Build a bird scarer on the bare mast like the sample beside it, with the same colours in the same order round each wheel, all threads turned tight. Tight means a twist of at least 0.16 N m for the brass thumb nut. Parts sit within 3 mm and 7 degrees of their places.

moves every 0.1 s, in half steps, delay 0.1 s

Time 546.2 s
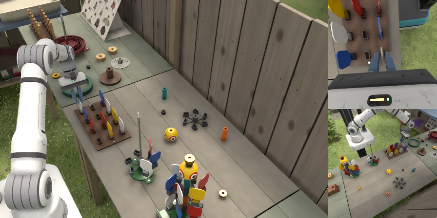C543 R406756534517594469414499449015e399653472

R500500498
hold
hold
hold
R500498500500500500485
hold
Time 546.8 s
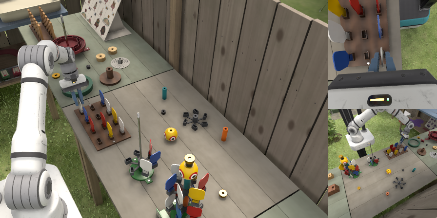C543 R406758533517594470414499449015e399653472

hold
hold
hold
hold
R500486500
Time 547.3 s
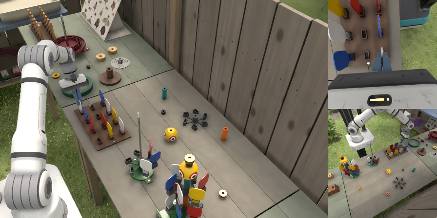C543 R406757533517594470414499449002e399653472

R500460500
R502430499500498500500
R506406493
R519400480500494500500
R536410462500488500500
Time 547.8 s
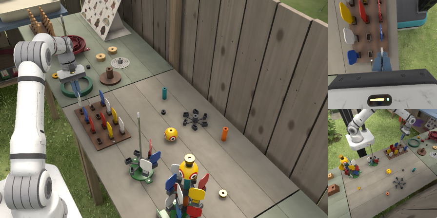C543 R407741533518594470415499448002e399647468

R553428445500484500500
R564448434498482500500
R574466428498480500500
R577478424500478500500
R577488424500480500500
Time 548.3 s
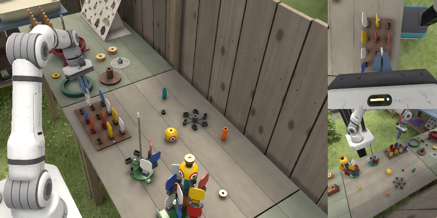C543 R423727517522594473424499435002e405630451

R577498423500482498500
R579506425499482498500
R579506425498482500500
R577506424500482500500
R577506423500482500500
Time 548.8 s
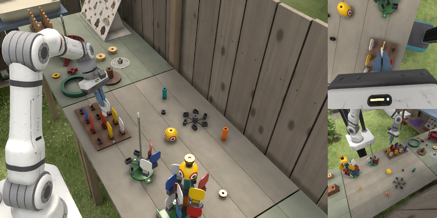C543 R444727496526594478437499422002e412620435

R577506423500482500500
R579508425500484500500
R579508425500484498500
R577506424500482498500
R571516429498482500500
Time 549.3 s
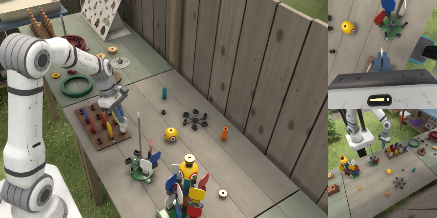C543 R462729478529594482449499414002e417614422

R566536436498486500500
R551552455500490500500
R527558476
R508546492500498498500
R500522500
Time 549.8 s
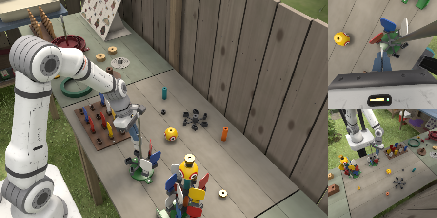C543 R477740463530594486459499409002e424615419

R498504500
hold
hold
R500506502500500502500
R500512502498500501500
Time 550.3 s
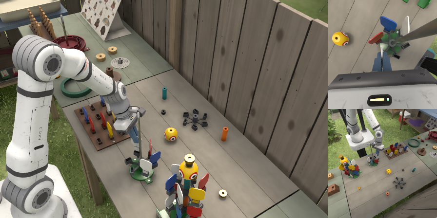C543 R477742463531594486459500409002e425616421

R500518500
R500520500
R500520500500504500500
R502518500500508500500
R506512501500518500500
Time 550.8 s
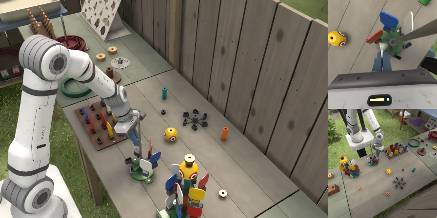C543 R477747464530594484457498410002e427618425

R512506503500528500500
R514500501500534500500
R516500502500536500500
R516498500500536498500
R515500500500536498500
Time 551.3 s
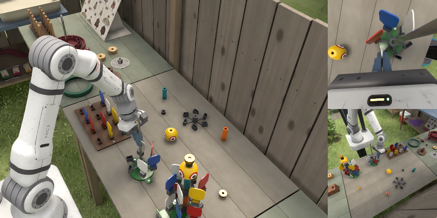C543 R480748464525594477434498425002e431621429

R515500498500536500500
R515500498500536500500
R516500496500536500500
R514500495500536500500
R516498494500538500500
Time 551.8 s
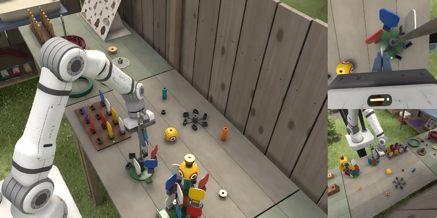C543 R484748463516594470413499451002e436624431

R515498491500538500500
R515500491500536498500
R512500493500534498500
R510500492500530500500
R508500494500522500500
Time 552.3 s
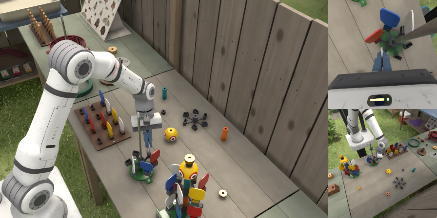C543 R488748462506594466402500482002e440626432

R503500497500512500500
hold
R500498500
hold
hold
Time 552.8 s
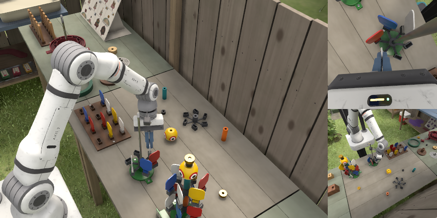C543 R489748461503594466400499490002e442627432

hold
hold
hold
hold
hold
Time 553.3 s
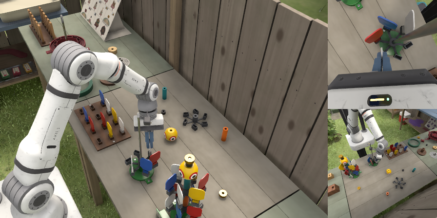C543 R489748461503594466401500490002e442627432

hold
hold
hold
hold
hold
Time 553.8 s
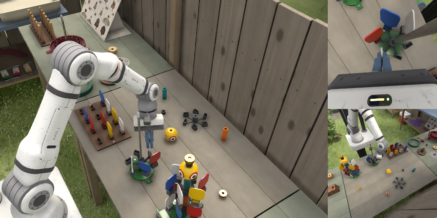C543 R489748461503594466401500490002e442627432

hold
R500500500500500500513
hold
hold
hold
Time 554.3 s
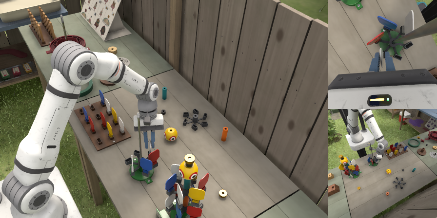C543 R489748461503594466401500490015e442627432

hold
hold
hold
hold
hold
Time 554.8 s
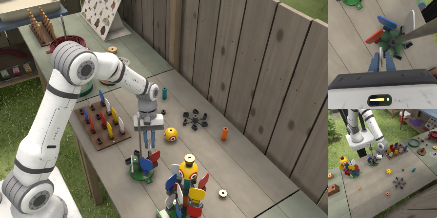C543 R489748461503594466401500490015e442627432

hold
R498476510
R497450520
R490428532500498500500
R477426544500496500500
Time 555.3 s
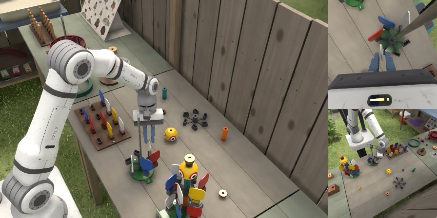C543 R488741464503594466401500490015e440625431

R453448554500492500500
R432480559500486500500
R419504558500484500500
R416516555500484500500
R416518555500484502500
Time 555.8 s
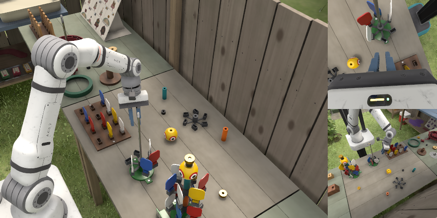C543 R473733478507594466402500479015e431622433

R415514559500484502500
R413508559500486500500
R413506559500486500500
R413506559500486500500
R415506559500488500500
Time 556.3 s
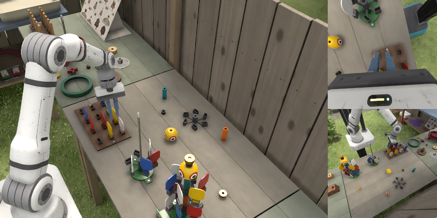C543 R450736494512594467406500465015e421625441

R415504559501488502500
R415504559501488502500
R415504559500486500500
R416510557500486500500
R420526554500488500500
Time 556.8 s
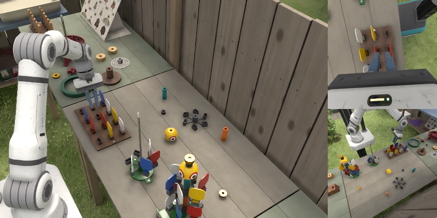C543 R427737510516594469411500454015e410629450

R433544545500490500500
R458562529
R483570512501498502500
R497566503
R500554500
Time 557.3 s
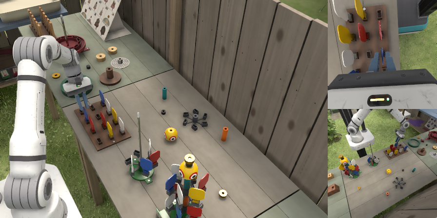C543 R415752518517594470414499449015e403639461

R500532500
hold
hold
hold
R500500500500500500485
hold
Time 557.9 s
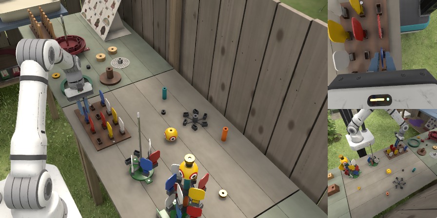C543 R415757518517594470414499449015e403642464

hold
hold
R500494498
R500470498
R502440499500498500500
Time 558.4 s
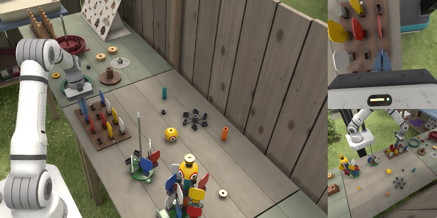C543 R415757518517594470414499449002e404642464

R509412498500492500500
R520398493500486500500
R542406480500480500500
R561426462498476500500
R574458442498476500500
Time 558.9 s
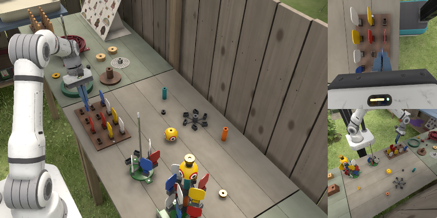C543 R418738517519594472418500443002e405631453

R580484427500476498500
R582496420500478498500
R582498420500480500500
R584500422498480500500
R584500422498478500500
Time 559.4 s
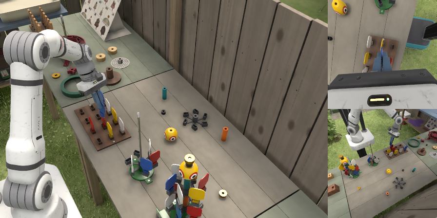C543 R441730498525594477434500425002e412620436

R584498422500478500500
R582498422500480498500
R581500423500480498500
R581502425498480500500
R576518428498482500500
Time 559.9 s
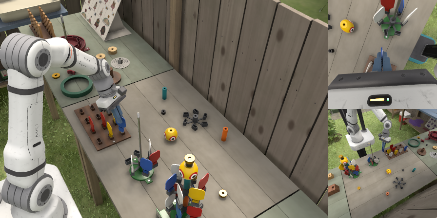C543 R463730477529594483449500414002e417614422

R565538438500484500500
R543554461500488498500
R518558484
R503538497
hold
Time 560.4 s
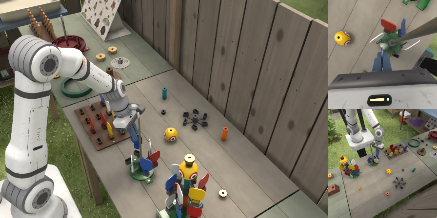C543 R477740464531594486460500408002e424615420

hold
hold
hold
hold
R500506502
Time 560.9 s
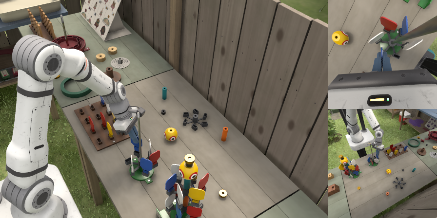C543 R477742464531594486460500408002e424616421

R501512502500500502500
R501518502
R500520500
R500520500500504500500
R502518500500508500500
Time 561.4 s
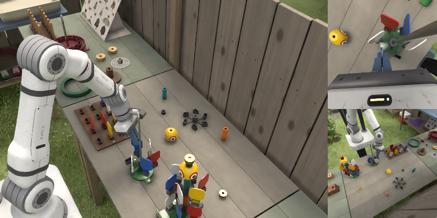C543 R477746464530594486460499408002e426617424

R508512502500516500500
R512504503500526500500
R514500501500532500500
R514500501500534500500
R515500500500536498500
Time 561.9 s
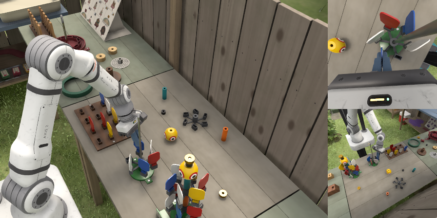C543 R479748464527594480444499417002e430620428

R515498500500536498500
R515498498500536500500
R515500498500536500500
R515500498500536500500
R514498495500534500500
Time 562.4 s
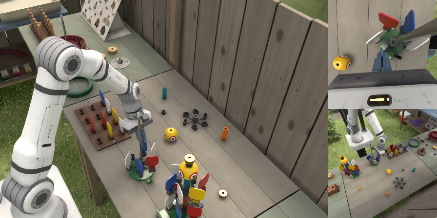C543 R483748464520594472420499440002e434623431

R514498493500534500500
R514500493500534500500
R512500495500528500500
R507500496498520500500
R503498497500512498500
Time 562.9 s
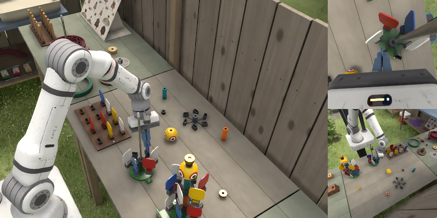C543 R486748463510594467406499467002e439625432

hold
R500500500500500500500
hold
hold
hold
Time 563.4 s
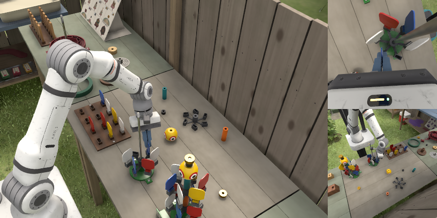C543 R487748462509594467404500472002e440626432

hold
hold
hold
R500500500500500500513
hold
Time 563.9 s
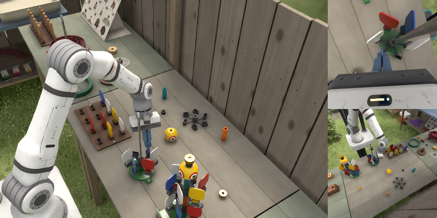C543 R487748463509594467404499472002e440626432

hold
hold
hold
hold
hold
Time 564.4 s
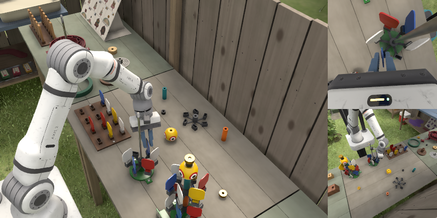C543 R487748463509594467404499472015e440626432

hold
hold
hold
hold
hold
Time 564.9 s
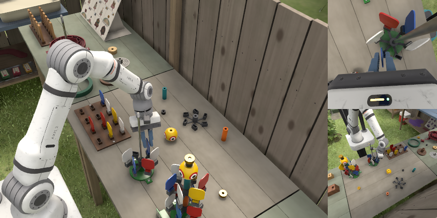C543 R487748463509594467404499472015e440626432

R496472509
R490444522
R480424538500498500500
R466426551500496500500
R445456564500492500500
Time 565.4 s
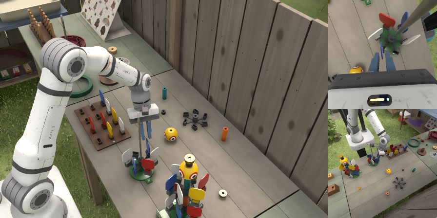C543 R485738467510594467404499471015e435623430

R425494570500488500500
R416514572500488500500
R414518571500488500500
R414516571500486500500
R412512571500486500500
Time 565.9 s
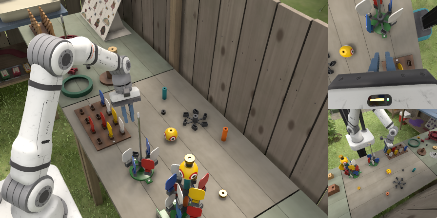C543 R466735485513594468408500462015e426623437

R412510571500488502500
R412510571501488502500
R417522568502488500500
R425536560500490500500
R450560541
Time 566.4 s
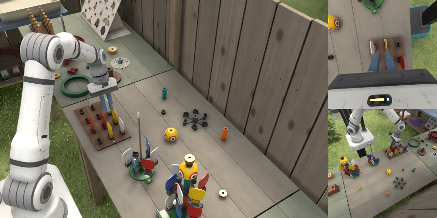C543 R445738502517594469412500452015e416629448

R476576521
R492574506502498500500
R498560501
R500534498
R502512499
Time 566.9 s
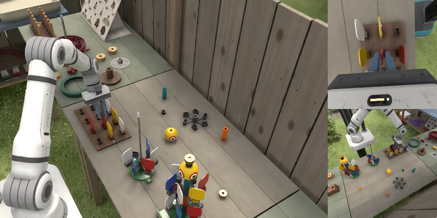C543 R436756510518594470414500448015e414638459

hold
hold
R500498500500500500485
hold
hold
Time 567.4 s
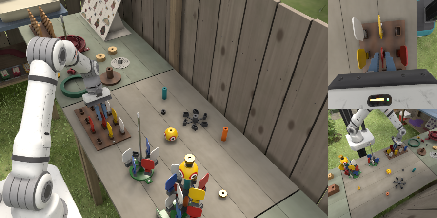C543 R436757510518594470414500448015e414639460

hold
hold
hold
R500496500
R500472500
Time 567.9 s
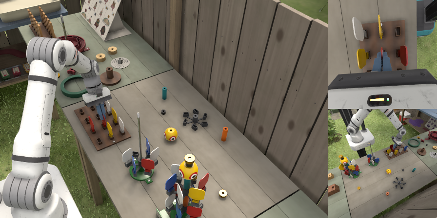C543 R436757510518594470414500448002e414639460

R499444498
R499418489500496500500
R501404478500490500500
R503410453500480500500
R507428432500470500500
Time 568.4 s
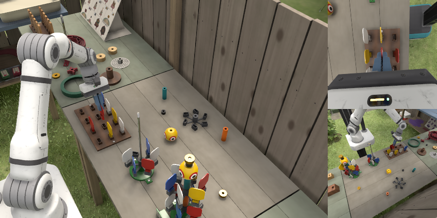C543 R436739507520594472417500444002e413630451

R518448420498464500500
R533464418498464500500
R554480423498464501500
R572492427500464502500
R584498430500464500500
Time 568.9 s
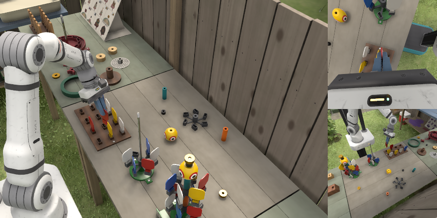C543 R445728486527594479440499420002e411616428

R587500433500466498500
R587500433499466498500
R586506435498466500500
R577528441500470500500
R564552452500476500500
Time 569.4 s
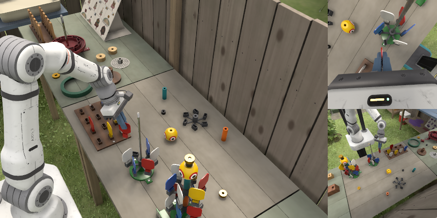C543 R468730468532594488468499405002e416612414

R540564473500484498500
R517560490
R502536499
R500512500500500500500
hold
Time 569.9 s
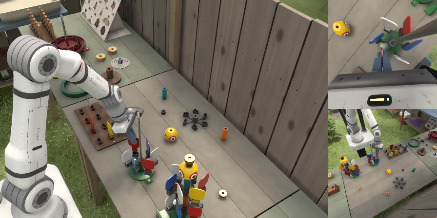C543 R475742463533594492478499403002e423614418

hold
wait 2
R498504500
R498510500
R500516500
R500518500
